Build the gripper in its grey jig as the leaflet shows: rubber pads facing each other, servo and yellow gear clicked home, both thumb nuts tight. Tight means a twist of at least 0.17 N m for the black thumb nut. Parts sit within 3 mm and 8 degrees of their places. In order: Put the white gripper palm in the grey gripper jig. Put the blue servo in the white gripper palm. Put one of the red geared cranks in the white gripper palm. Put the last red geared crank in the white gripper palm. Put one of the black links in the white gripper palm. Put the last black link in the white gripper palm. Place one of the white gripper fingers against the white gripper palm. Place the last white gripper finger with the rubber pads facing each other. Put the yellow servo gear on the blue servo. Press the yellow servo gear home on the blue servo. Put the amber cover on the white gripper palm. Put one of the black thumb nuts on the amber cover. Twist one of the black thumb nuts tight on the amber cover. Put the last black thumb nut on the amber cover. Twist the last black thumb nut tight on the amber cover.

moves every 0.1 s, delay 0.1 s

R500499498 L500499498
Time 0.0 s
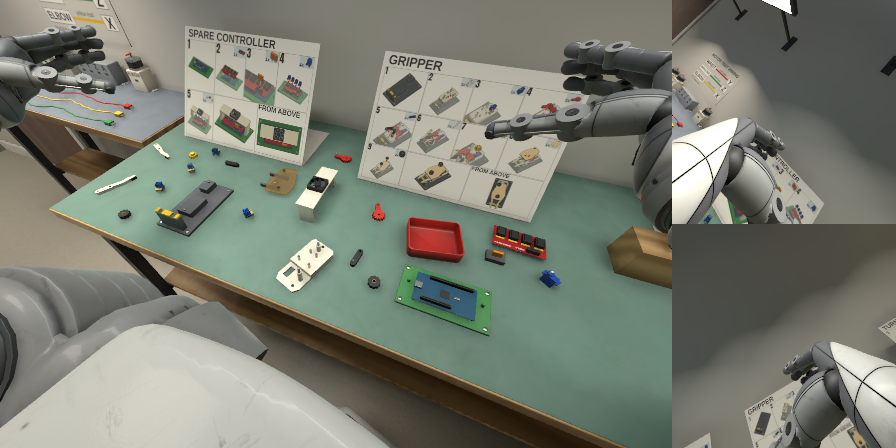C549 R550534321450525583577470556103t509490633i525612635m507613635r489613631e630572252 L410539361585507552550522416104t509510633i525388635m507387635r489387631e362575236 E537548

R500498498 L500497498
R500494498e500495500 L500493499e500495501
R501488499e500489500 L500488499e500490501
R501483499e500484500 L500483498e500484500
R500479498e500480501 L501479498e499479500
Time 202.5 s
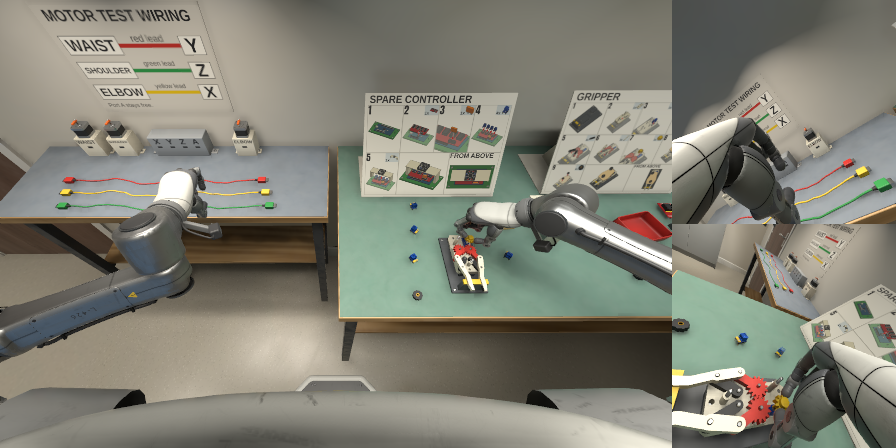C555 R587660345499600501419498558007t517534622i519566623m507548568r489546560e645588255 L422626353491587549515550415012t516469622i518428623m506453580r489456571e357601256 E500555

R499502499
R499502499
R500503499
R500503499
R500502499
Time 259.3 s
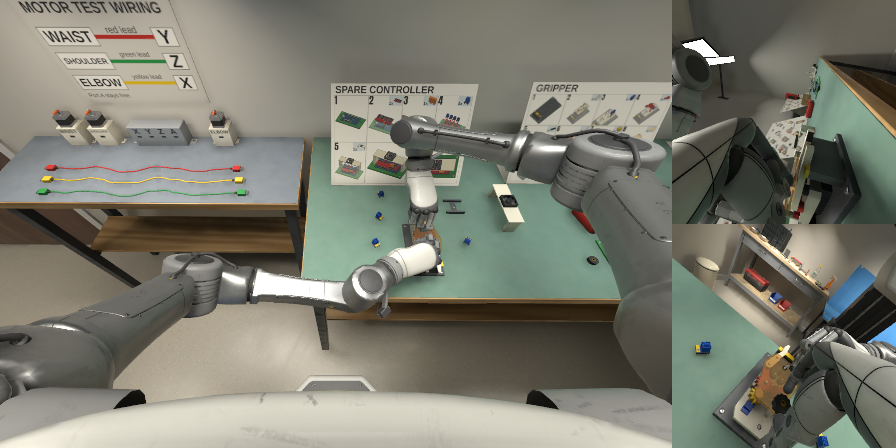C555 R555657357500600495508495400016t516528622i518573623m507547580r489544571e597578321 L554657337532559574412548501000t523452587i518448635m507453580r489457571e430626299 E500555

hold
Rt500504500i500497500
R500500499500501500500t501505500i501496500
R500500499500502500500
R500500499500503500500t501505500i501496500
R499500499500512500500t500501500i499500500
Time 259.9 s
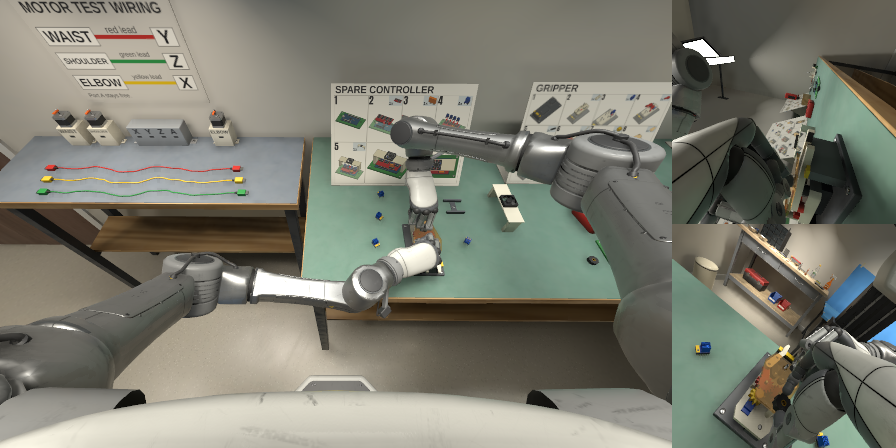C555 R555658357500600495507495400010t517532622i518570623m507547580r489544571e597578321 L554657337532559574412548501000t523452587i519448634m507453580r489457571e430626299 E500555

R500500500500524500500t500503499i500497499m500500499r500500499
R501500500500538500500t500506498i500495498m500500496r500500497e520501489
R501500499500550500500t500508498i501492497
R501500500501557500500t500507498m500500496r500500497
R501500500501559501500t500508498m500500497r500500497e545499467
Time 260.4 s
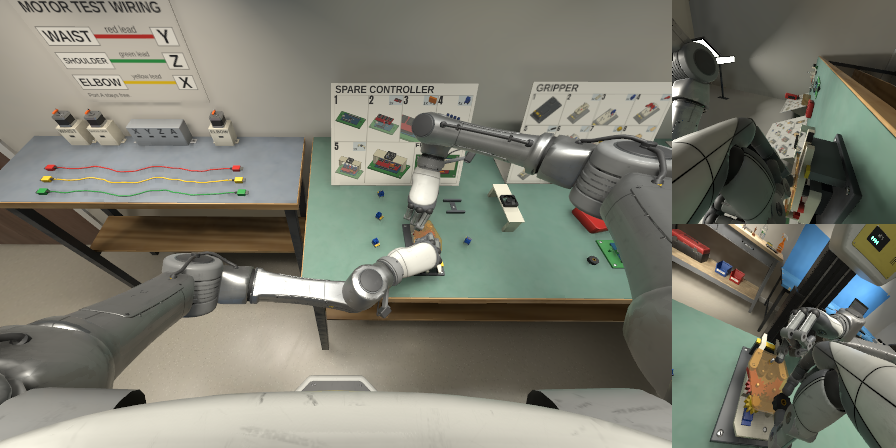C555 R555658357499600496457496410009t517533622i518569623m507547577r489544569e606578316 L555657337532559574412548501000t523452587i519448634m507453580r489457571e430626299 E500555

R501499499501558501500t500508498m500500497r500500497
R501499499501557501500t500507498m500500497r500500497
R501500500501553501500t500507498m500500497r500501497e536491466
R501500500501549501500
R501500499501545501500t500507498m500500497r500501497
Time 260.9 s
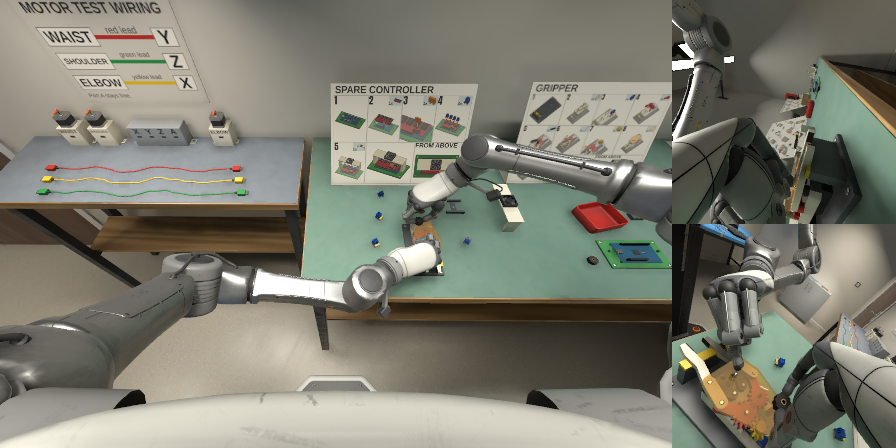C555 R555658358498600499401498490008t517533622i518569623m507547572r489544564e627575299 L554657337532559574412548501000t523452587i519449634m507453580r489457571e430626299 E500555

R500500498501542502500e519512469
R498500497502541501500e513542459
R498500497502544501500t500507498m500501498r500501498
R499500498502547500500t500507498
R499500499502550500500t500507498r500501499
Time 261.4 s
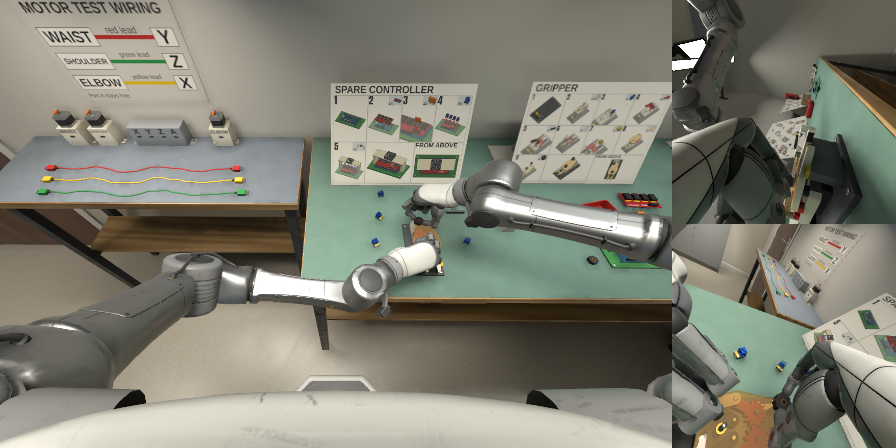C555 R555658358497600501423498564009t517533622i518569623m507548569r489545561e635586282 L554657337532559574412547501000t523452587i519449634m507453580r489457571e430626299 E500555

R498500499502553499500t500507498 Li501509496
R498500499502557499500t500507498
R498500499502559499500t500507498
R499500499501559498500t500508498 Li502511495
R498500499500551498500t500508498 Li502510496
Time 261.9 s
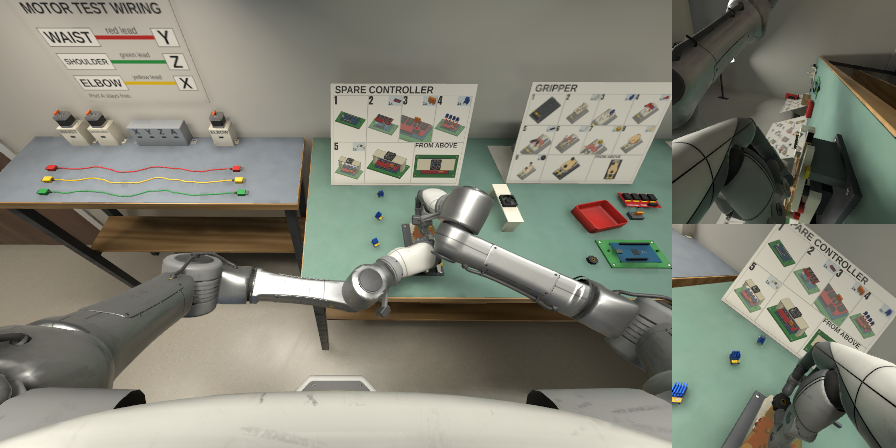C555 R555658358499600504519497598009t517533622i518569623m507548568r489546560e613623272 L554657337532559574412548501000t523452587i518448635m507453580r489457571e430626299 E500555

R498500499500540498500t500508498 Li501509496
R498500500500526497500t500508498e468513513 Li501509497
Rt500508498
R499500500500503498500t500508498
Rt500508498 Li502511496
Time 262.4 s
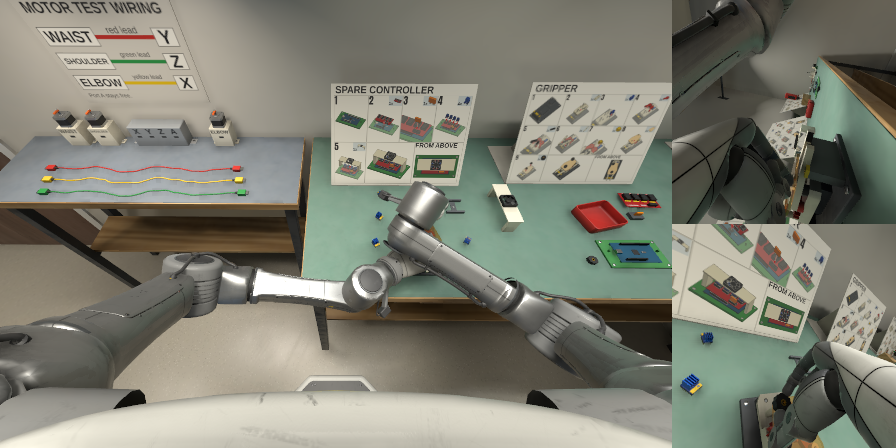C555 R556658357503600503564496576009t517533622i518568623m507548568r489546560e599630276 L554657337532559574412548501000t523452587i518447635m507453580r489457571e430626299 E500555

Rt500508498
Rt500507498i501494498 Li502511496
R499499500t500503499i501497499
R500498500500499500500t500499500i500501500
R500498500500489500500
R500498500500476500500
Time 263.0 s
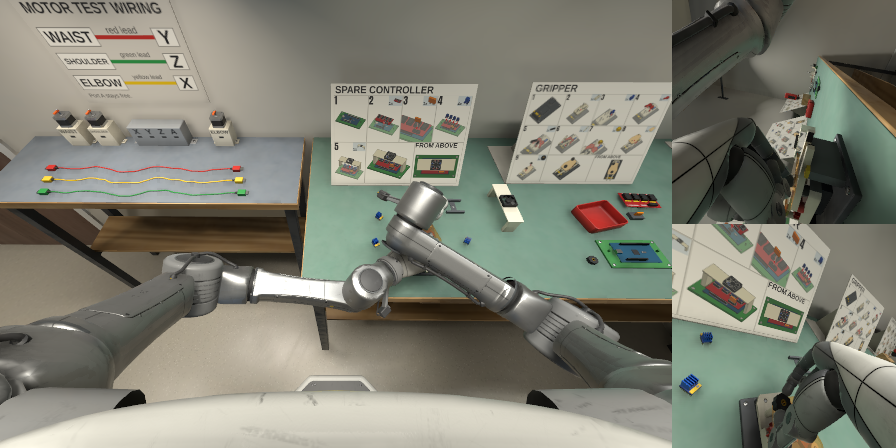C555 R555658357503600503563496578011t517531622i518569623m507548568r489546560e601629276 L554657337532559574412548501000t523452587i519449634m507453580r489457571e430626299 E500555

R500499500500462500500t500499500i500501500
R501499500500450501500t500498500i500502500e557463488
R501499500500444501500
R501498500500442501500
R500498500500444502500t500499500m500499502r500499502
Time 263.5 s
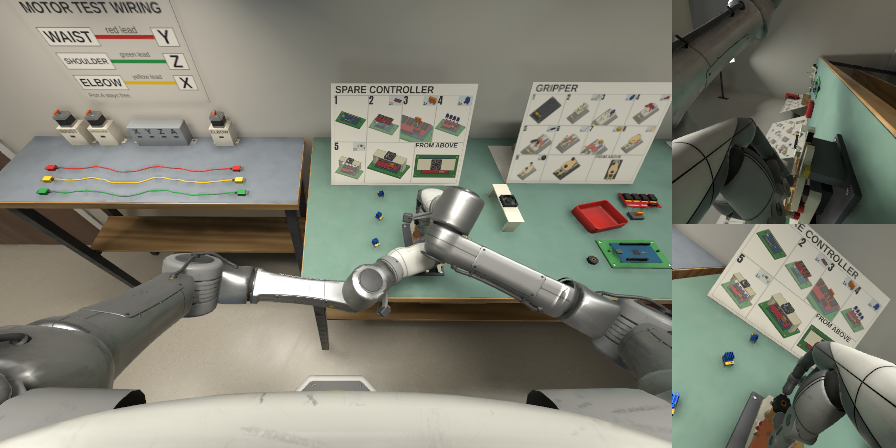C555 R555658358502600504499496600014t516529622i518571623m507548568r489546560e621616272 L554657337532559574412548501000t523452587i519449634m507453580r489457571e430626299 E500555

R499498500499448502500i500501500m500499506r500498505
R500499500499451502500i499501500m500498508r500497507
R500498500499453502500m500499508r500498507
R501498501499456502500m500500506r500500506
R501497502499458502500
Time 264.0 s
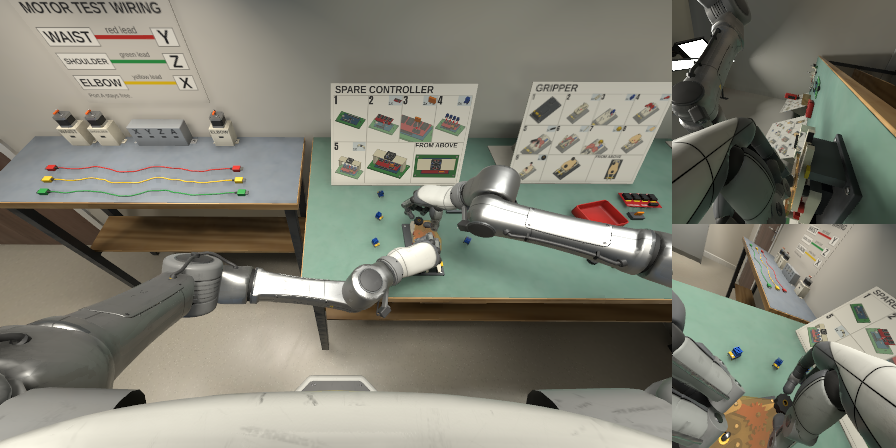C555 R555658358499600502418498558015t516528622i518572623m507546576r489543567e635585283 L554657337532559574412548501000t523452587i519449634m507453580r489457571e430626299 E500555

R500497501499457501500m499501502
R498496500499455501500i500501500r500500501 Li502510496
R497497499498451501500
R497498499498446501500m500500501
R497498499499443500500
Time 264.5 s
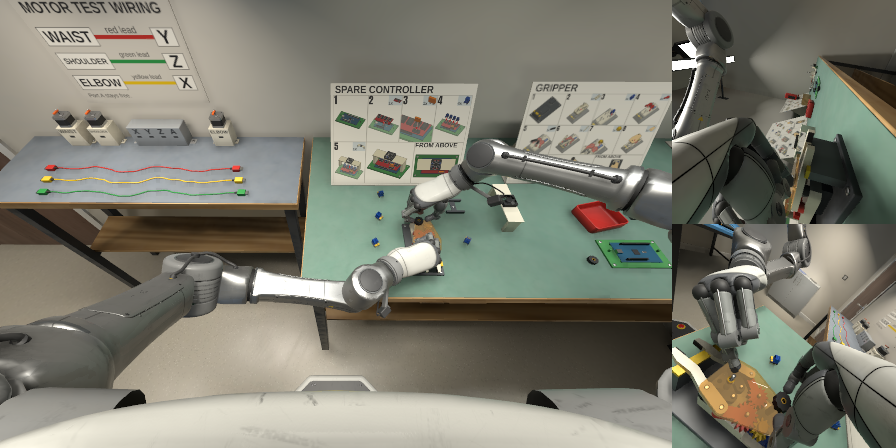C555 R555658358496600500404496472016t516528622i518573623m506547580r489544571e623578303 L554657337532559574412547501000t523452587i519448634m507453580r489457571e430626299 E500555

R497498499499442499500e451503541
R497498499499448499500 Li501509496
R498498499499459499500
R499499499499475498500
R500499499499489498500 Li502511495
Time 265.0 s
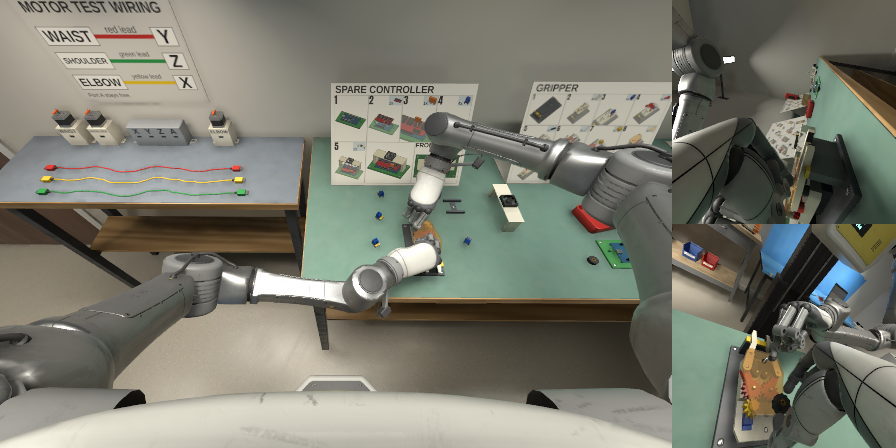C555 R555657357497600497455496411016t516528622i518574623m507547580r489544571e608579315 L555657337532559574412548501000t523452587i518448635m507453580r489457571e430626299 E500555

hold
hold
Li502512495
R499500499t501504500i500497500
R499500499500502500500t501505500i500496500
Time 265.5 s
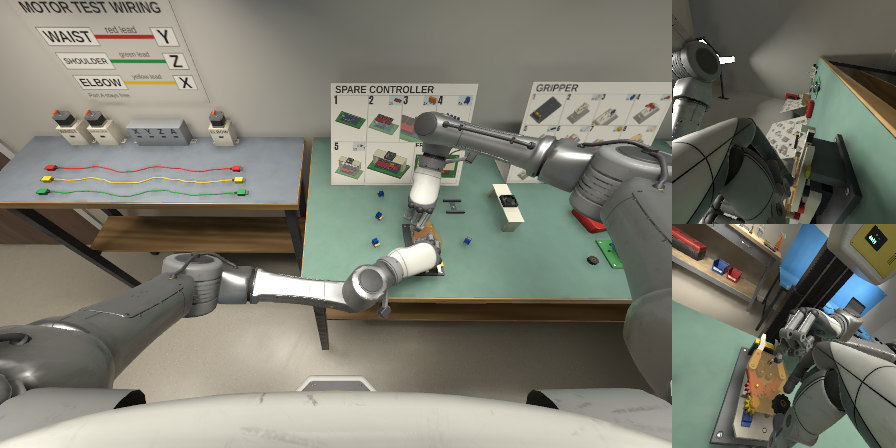C555 R554657357499600496464495407015t516529622i518573623m507547580r489544571e605579317 L554657337532559574412548501000t523452587i518448635m507453580r489457571e430626299 E500555

R500500500500506500500
R500500500500516500500t500499500i501496500e509500494
R500500499500527500500i501496500
R501500499501541500500t500501500i500501500e531499478
R501500500501553500500t501505499i500498499m500500499
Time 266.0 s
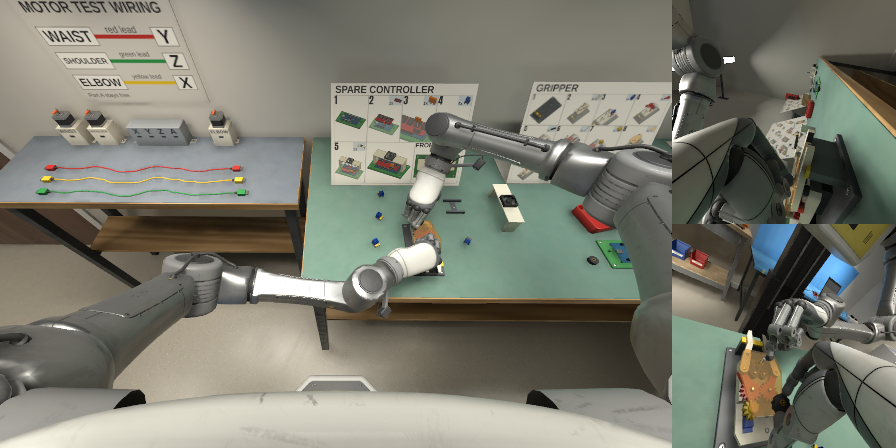C555 R554658357498600496439496421011t516530622i519569624m507547580r489544571e609579314 L555657337533559574412548501000t523452587i518448635m507453580r489457571e430626299 E500555

R501500500500557501500t501508498i500495498m500500497r500500497e542496465
R501500499500555501500t501508498i501492497 Li502512495
R501499499501551501500t500507498m500500496r500500497
R501499499502548501500t500507498m500500497r500500497 Li502513495
R501500498502544501500t500507499m500500497r500500497e522497472
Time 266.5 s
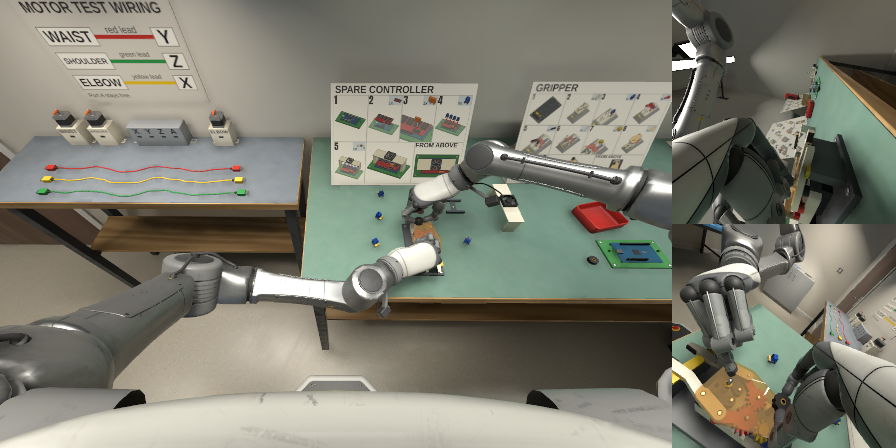C555 R555658358497600499400498505008t517533622i518569623m507547576r489544568e628576297 L554657337532559574412548501000t523452587i518448635m507453580r489457571e430626299 E500555

R499500498501543501500t500507499m500500497r500500497e517521465 Li502512495
R498500497501543501500t500506499m500500497r500500497e509550457 Li502511496
R498500498502545501500t500507498m500500497r500501497 Li502509496
R499500498502548500500t500507498m500500497r500501497
R499500499502552500500t500507498m500500497 Li502510496
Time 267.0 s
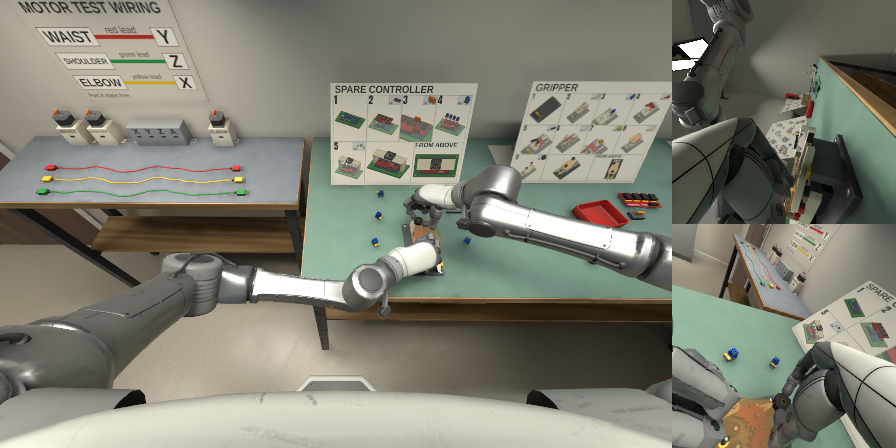C555 R555658358498600501441498580008t517533622i518569623m507547571r489545563e633596276 L554657337532559574412547501000t522452587i519449634m507453580r489457571e429626299 E500555

R499500499502555499500t500507498m500501497r500501498
R499499499502557499500t500507498
R498499499502559498500t500507498r500501499
R498500499501556498500t500508498m500501499r499501499
R498500499500547498500t500508497i501494498 Li501510496
